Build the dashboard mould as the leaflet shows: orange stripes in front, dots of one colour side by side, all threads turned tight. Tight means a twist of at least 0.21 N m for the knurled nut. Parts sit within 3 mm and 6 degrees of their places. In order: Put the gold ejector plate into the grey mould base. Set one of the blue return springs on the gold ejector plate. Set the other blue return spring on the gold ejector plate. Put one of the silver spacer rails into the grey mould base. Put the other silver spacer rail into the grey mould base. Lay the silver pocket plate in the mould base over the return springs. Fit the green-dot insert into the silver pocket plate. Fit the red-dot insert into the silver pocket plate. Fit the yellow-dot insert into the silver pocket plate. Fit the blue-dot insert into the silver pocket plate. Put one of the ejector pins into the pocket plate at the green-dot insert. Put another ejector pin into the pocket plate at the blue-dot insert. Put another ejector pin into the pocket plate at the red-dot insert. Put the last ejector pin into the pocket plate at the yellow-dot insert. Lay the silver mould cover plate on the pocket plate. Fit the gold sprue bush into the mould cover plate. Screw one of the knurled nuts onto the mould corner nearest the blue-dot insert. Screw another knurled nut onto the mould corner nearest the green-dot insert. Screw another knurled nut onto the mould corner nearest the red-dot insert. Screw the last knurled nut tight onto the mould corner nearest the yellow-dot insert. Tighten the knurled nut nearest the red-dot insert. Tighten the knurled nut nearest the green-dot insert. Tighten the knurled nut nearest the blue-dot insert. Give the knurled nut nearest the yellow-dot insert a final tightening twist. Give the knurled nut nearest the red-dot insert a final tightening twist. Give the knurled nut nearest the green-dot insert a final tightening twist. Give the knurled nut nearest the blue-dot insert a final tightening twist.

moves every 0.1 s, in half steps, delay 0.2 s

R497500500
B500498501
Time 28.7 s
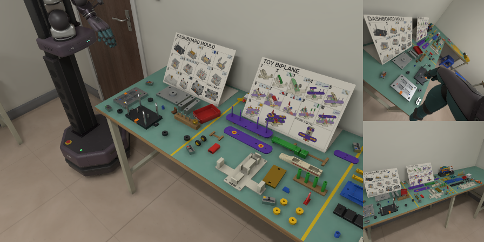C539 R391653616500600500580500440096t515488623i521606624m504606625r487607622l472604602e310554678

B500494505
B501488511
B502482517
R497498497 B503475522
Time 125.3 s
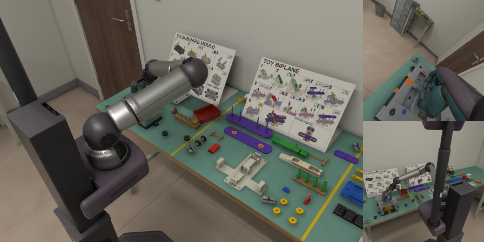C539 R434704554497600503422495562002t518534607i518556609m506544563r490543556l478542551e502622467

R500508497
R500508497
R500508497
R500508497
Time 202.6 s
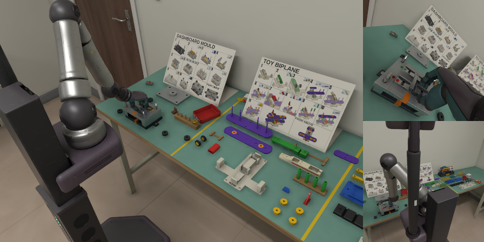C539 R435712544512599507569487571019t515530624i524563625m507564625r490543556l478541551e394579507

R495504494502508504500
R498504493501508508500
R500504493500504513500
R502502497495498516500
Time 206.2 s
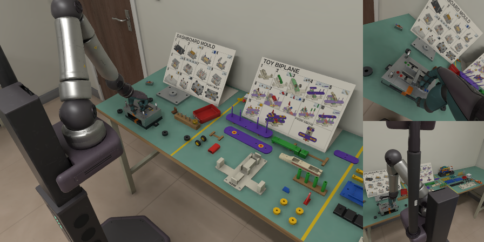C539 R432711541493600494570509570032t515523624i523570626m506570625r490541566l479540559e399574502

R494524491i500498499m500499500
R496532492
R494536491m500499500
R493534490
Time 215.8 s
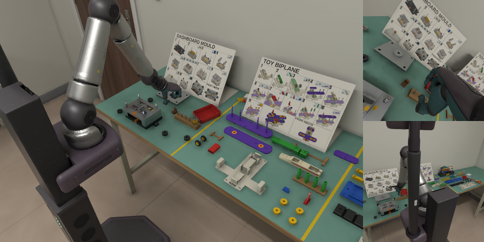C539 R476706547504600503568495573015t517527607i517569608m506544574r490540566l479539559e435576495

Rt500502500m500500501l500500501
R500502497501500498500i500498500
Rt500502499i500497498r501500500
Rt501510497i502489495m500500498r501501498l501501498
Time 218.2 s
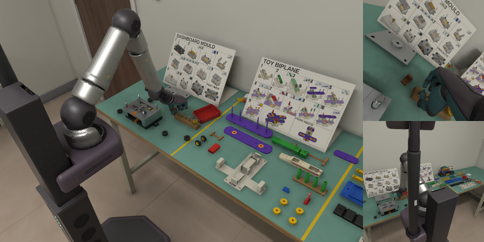C539 R480724548506600506568492573001t518535606i518558608m506543574r490540566l479539560e447590503

Rt500502500i500495499
Rt500499500i500499499
Rt500502498i500498498m500500499r500500499l500500499
Rm500500497r500500497l500500497
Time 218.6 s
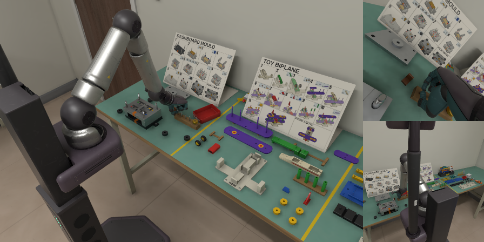C539 R480724548506600506568491573000t517536607i519553609m506543574r490540566l479539560e447591504

Rt501504498i501497498
Rm500500497r500500497l501500497
Rt500502499i500497499m500500497r500500497l501501498
Rm500500497l500501498
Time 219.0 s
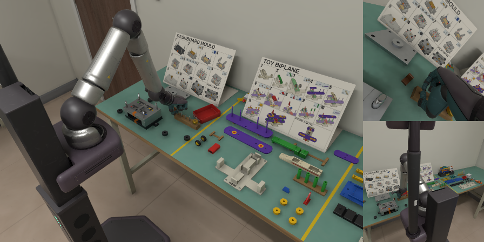C539 R480725548506600506568492573000t518536606i519553608m506543571r490540563l478539557e447591504

Rm500501498r500501498
hold
hold
R501466498
R500428500
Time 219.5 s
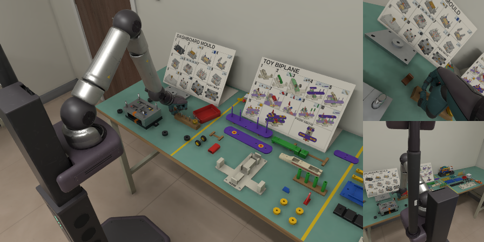C539 R480725548506600506568492573000t517536606i519552608m506544568r490541560l478540555e447591504

R496382502
R487358508
R473356523
R452372542
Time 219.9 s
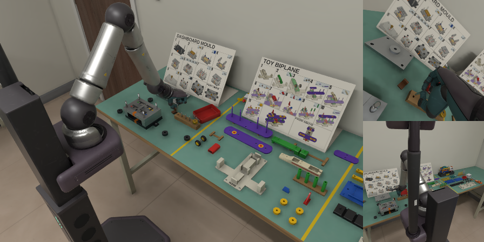C539 R480712549506600506568491573000t517536606i519552608m506544568r490541560l478540555e443583500

R420414561
R392454569
R372484545498500496500e337506539
R364496509493500492500e330508521
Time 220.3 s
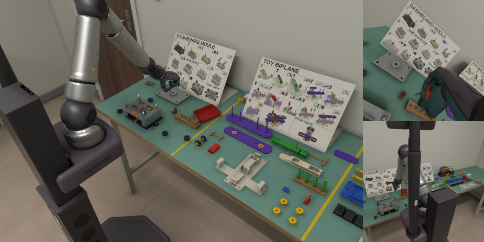C539 R471693556506600506568492573000t517536606i519552608m506544568r490541560l478540555e424570493

R368500460490500487500e329504493
R378500420485500484500e341500467
R402516408485500484500e379504468
R428540419486500485500e424514491
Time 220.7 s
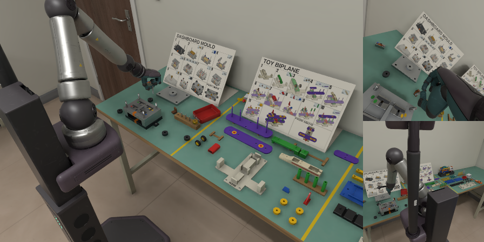C539 R447692555511599501568491573000t517536606i519552608m506544568r490541560l478540555e390571496

R458548446490500490500
R480534473
R493514490
hold
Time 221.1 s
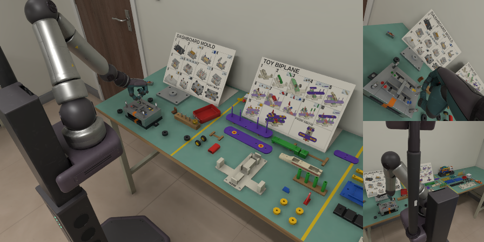C539 R438698545518598495567491573000t517536606i519552608m506544568r490541560l478540555e381572494

hold
hold
hold
R498508499491500488500
R493516502484498478500e405556517
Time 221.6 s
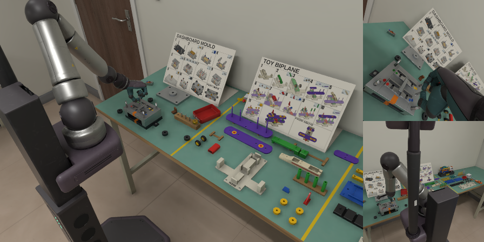C539 R437699544518598494567492573000t517536606i519552608m506544568r490541560l478540555e381573495

R487522508478498469500e409562522
R485524507478498466500e449548525
R489526502475498467500e476538529
R490528500475498469500
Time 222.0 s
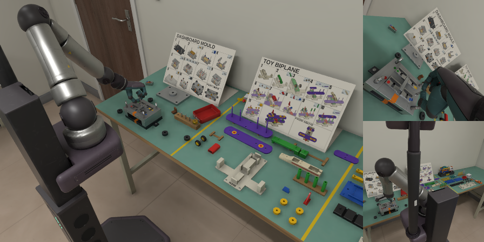C539 R437701545528595488566490575000t517536606i519552608m506544568r490541560l478540555e370580497

R489524502482500477500
R490520503
R492514504
R493510502500500500500
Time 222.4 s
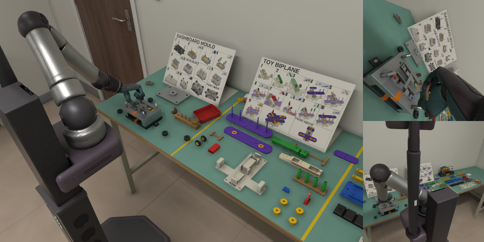C539 R435705545544586476563489577000t517536606i519552608m506544568r490541560l478540555e366586502

R495508504
R495506504
R496504502505500506500
R497502500512500511500
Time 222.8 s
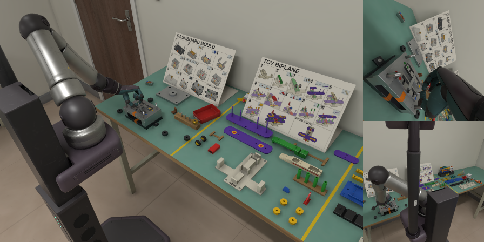C539 R434707546546585475563489577000t517536606i519552608m506544568r490541560l478540555e365588504

R502498497520498520500
R507496490524498525500
R510496487525500526500
R512498484521502525500
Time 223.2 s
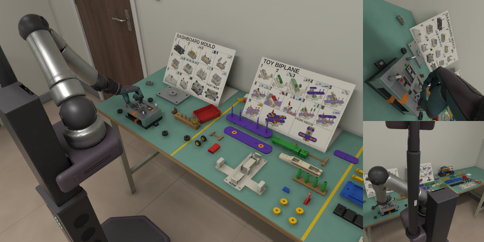C539 R433708547541589479564488576000t517536606i519552608m506544568r490541560l478540555e364588503

R512500487519502524500
R514502488522502524500
R510502490524500525500
R507500490524500525500
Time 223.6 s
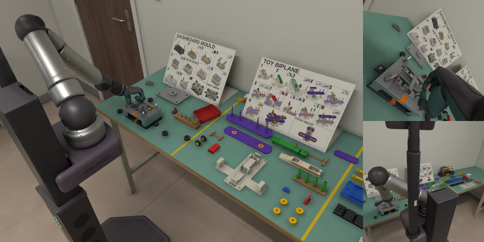C539 R435708545528596491566488574000t517536606i519552608m506544568r490541560l478540555e366586502

R505498494520498520500
R502498497513498512500
hold
hold
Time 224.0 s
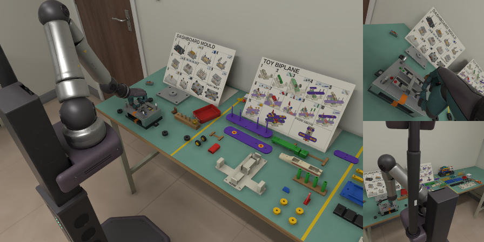C539 R436709544515599503567487573000t517536606i519552608m506544568r490541560l478540555e388578504

hold
hold
R501490496
R501480496
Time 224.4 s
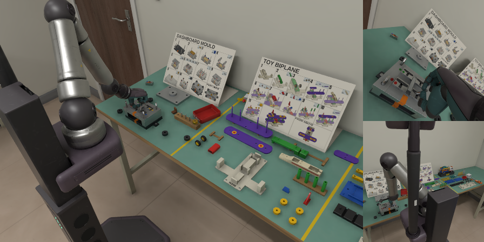C539 R436708545513599506567487573000t517536606i519552608m506544568r490541560l478540555e391577504

R504468495492500494500
R505462496485502487500
R505458496481502481500
R504458498483500480500
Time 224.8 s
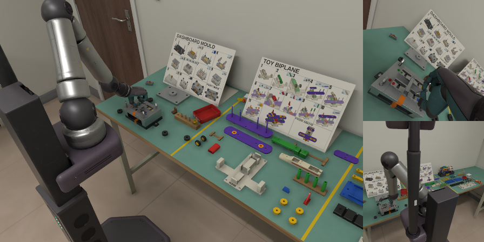C539 R436705544514599504567487573000t517536606i519552608m506544568r490541560l478540555e390575502

R503468500488500486500
hold
R501494498498500496500
R501498498
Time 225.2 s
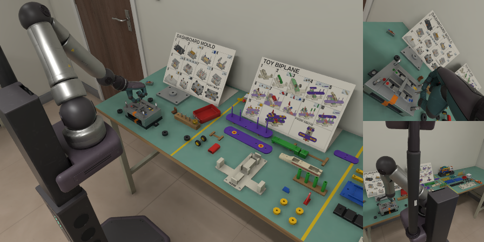C539 R437699544524597495566488574000t517536606i519552608m506544568r490541560l478540555e373577497

hold
hold
hold
hold
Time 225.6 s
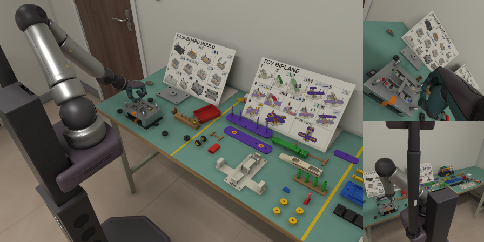C539 R437699544525597494566487574000t517536606i519552608m506544568r490541560l478540555e370578496

Re516494499
Re536484499
Re553476499
Re562474501
Re564476500
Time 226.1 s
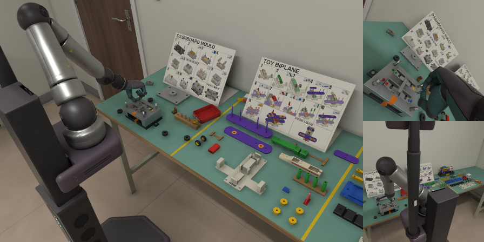C539 R437699544525597494566487574000t517536606i519552608m506544568r490541560l478540555e372577496

R500500497e560480502
R497506500490500493500e520500510
R493514502480500483500
R489522504472500477500
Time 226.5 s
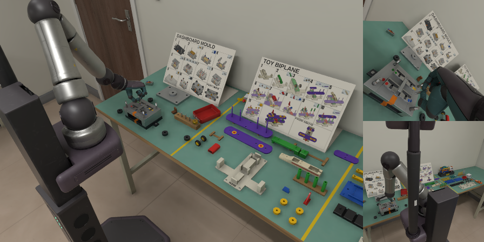C539 R437699544525597494566487574000t517536606i519552608m506544568r490541560l478540555e383573496

R488526503467502473500t501501500i501497498
R489526504467502473500
R490526503467502473500
R490524503477502481500t500503499
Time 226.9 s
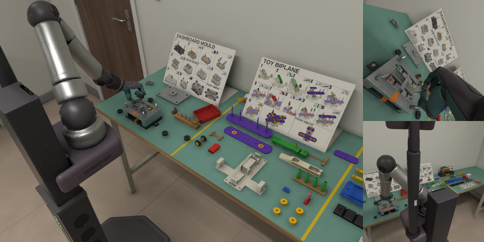C539 R436702545537590480565490575000t518535606i519552608m506544568r490541560l478540555e379577500

R490520503
R492516501495500496500
R493510502
R493508502
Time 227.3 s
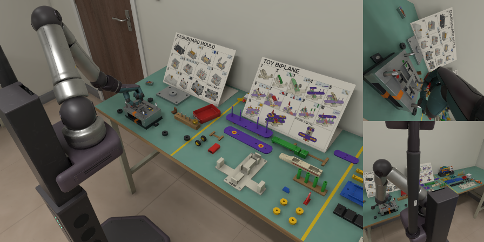C539 R435706545546583468565493576000t518536606i520552608m506544568r490541560l478540555e377584506

R494506505
R495506504506500505500
R497502500512500511500e493496492
R502500494519500519500
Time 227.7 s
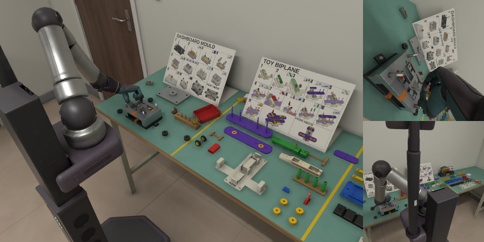C539 R434708546546583468565493576000t518536606i520552608m506544568r490541560l478540555e377585507

R507496490524500525500
R511496488527500527500
R513494490526500529500
R512498487524500528500
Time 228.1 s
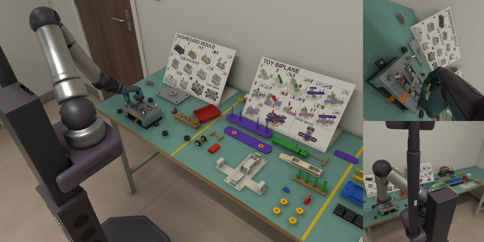C539 R434708546537590477565492575000t518536606i520552608m506544568r490541560l478540555e376583505

R511500486523500527500
R512502484524500525500
R510502487522500524500
R506500492517500517500
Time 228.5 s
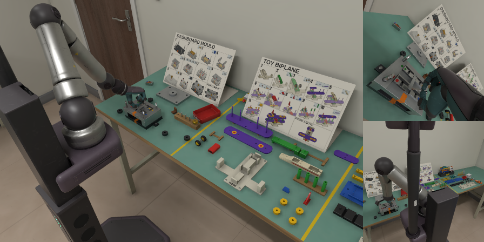C539 R435708545523597490567492574000t518536606i520552608m506544568r490541560l478540555e378580503

hold
hold
hold
hold
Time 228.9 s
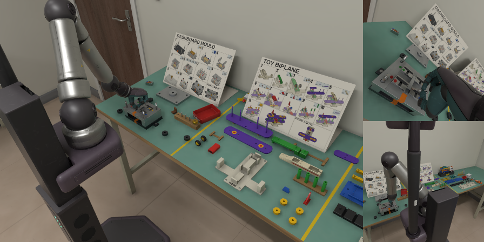C539 R436709544514599499567492573000t518536606i520552608m506544568r490541560l478540555e392576503

hold
R500488497
R500478497
R502468497493500492500
R505462496486500485500
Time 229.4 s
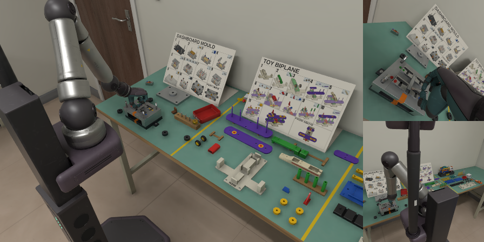C539 R436708544513599499567492573000t518536606i520552608m506544568r490541560l478540555e393576503

R506460499481500481500
R504458501483500480500
R502468501488500486500
hold
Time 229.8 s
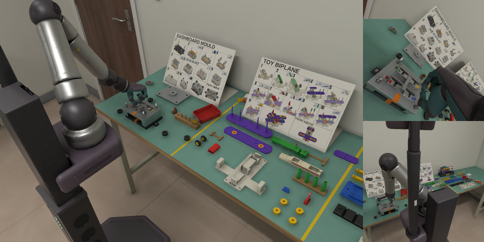C539 R437702544521597491567492574000t518536606i520552608m506544568r490541560l478540555e382575499

hold
hold
hold
hold
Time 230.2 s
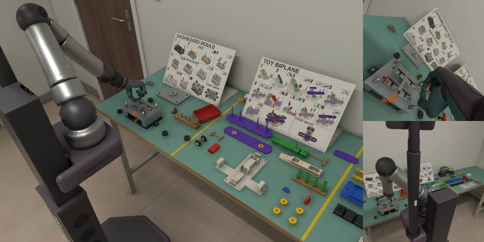C539 R437699544525596488567492574000t518536606i520552608m506544568r490541560l478540555e371577496

hold
R496492495502488501500e517484490
R492484491502476504500
R486478489504466505500
R483476490504464505500
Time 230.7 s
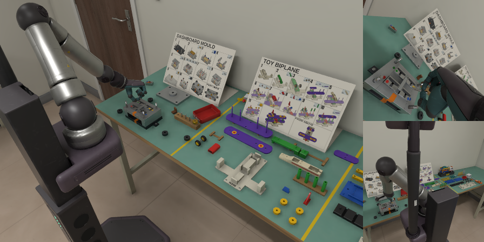C539 R437698544526596488564492576000t518536606i520552608m506544568r490541560l478540555e372577496

R480478490505460506500
R472482487504450508500
R465486484504440511500
R460490483505430514500i500498500
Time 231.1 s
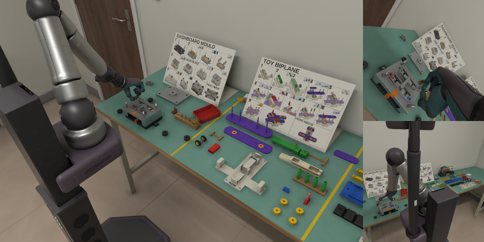C539 R434695543525597496547492588000t518536606i520552608m506544568r490541560l478540555e386568490

R457494484504426515500
R457500484504424515500
R460506483501424516500t500504498i500497498
R463514483499424514500t501505498
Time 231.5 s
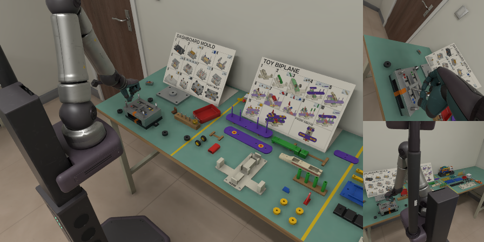C539 R427694541518598506510492599000t518536606i519552609m506544568r490541560l478540555e407562483

R469524485497424515500i501496498m500500499r499501499l500500499e618528495
R474534488497424515500m500500498e617540507
R482542491495424514500i501496497r500501499e608550522
R488550493495424514500t500504498r500500499e589558541
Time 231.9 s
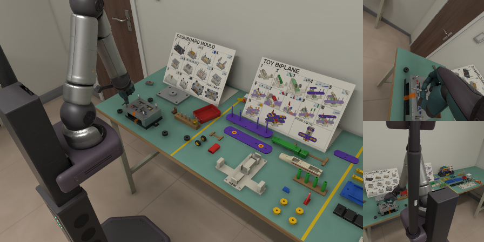C539 R421696539506599511468492594000t518536606i519552609m506544567r490542559l478540554e425563479

R495554494493428512500
R498542493494448508500
hold
Ri500496498
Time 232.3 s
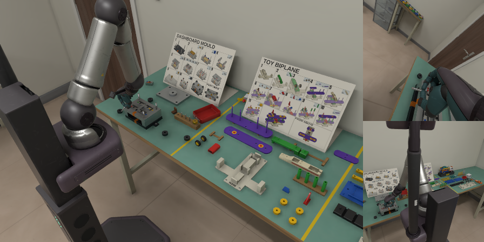C539 R418704539495600508433491573000t518536606i519552609m506544566r490542559l478540554e441572485

Rt500503498i500497498m500500501
Rr500500501l501500501
Rm500500502
R500506497
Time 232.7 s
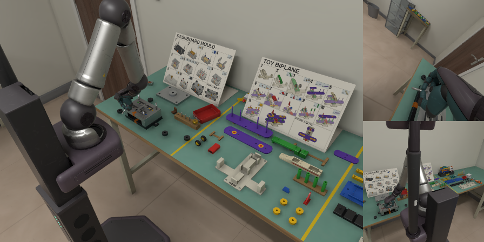C539 R418706538494600506427491568000t518536606i519552609m506544566r490542559l478540553e443575488

R500516497
R500526497
R500530497
R504524501500500500500
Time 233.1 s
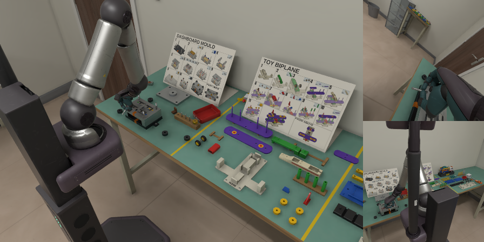C539 R418708538494600506427491568000t518536606i519552609m506544568r490542560l479540554e443576489

R510514507
R517504515
R519500519
R520498520
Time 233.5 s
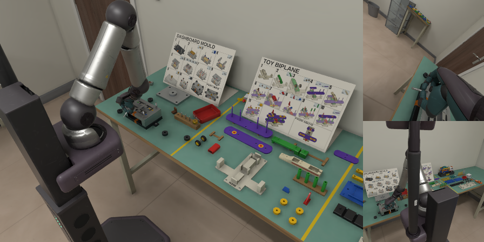C539 R419711539494600506427491568000t518536606i519552609m506544568r490542560l479540554e446579491

R521498518
R521498518
R520500517
R515500513
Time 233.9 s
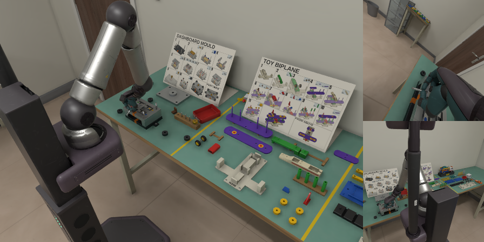C539 R423711542494600506427491568000t518536606i519552609m506544568r490542560l479540554e446580493

hold
R501496498
R493494490
R486490485
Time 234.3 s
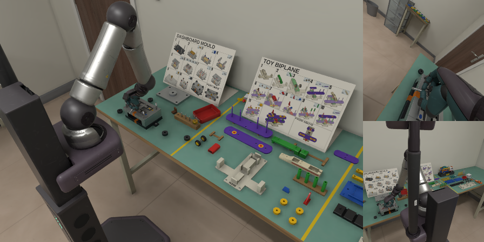C539 R425712545494600506427491568000t518536606i519552609m506544568r490542560l479540554e446581494

R486490482
R486484485
R491478488
R495472494
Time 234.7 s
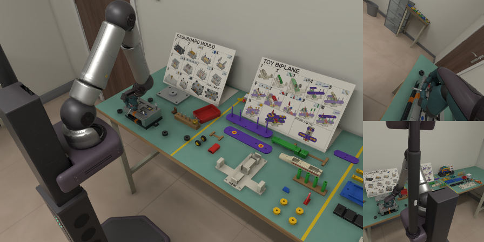C539 R423710543494600506427491568000t518536606i519552609m506544568r490542560l479540554e445580493

R496468495
R498474496
hold
R501494496
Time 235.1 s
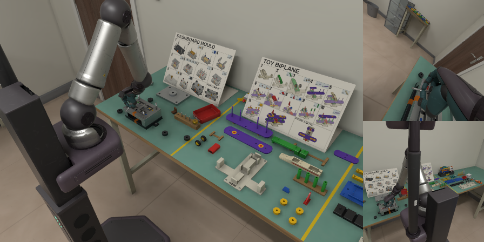C539 R422705542494600506427491568000t518536606i519552609m506544568r490542560l479540554e442575490

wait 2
R500498497
R500490497500504500500
R501464498501514498500
R504438498502530497500
